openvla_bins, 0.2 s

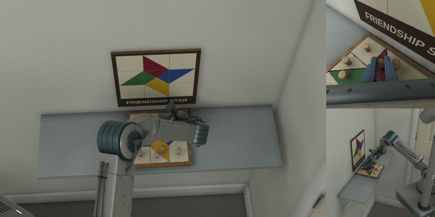R -27 43 1838, -58 -15 80, 68 -63 38, 14. Camera 1641, 0 -51 -86

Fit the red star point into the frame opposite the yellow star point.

128 129 129 128 128 128 16
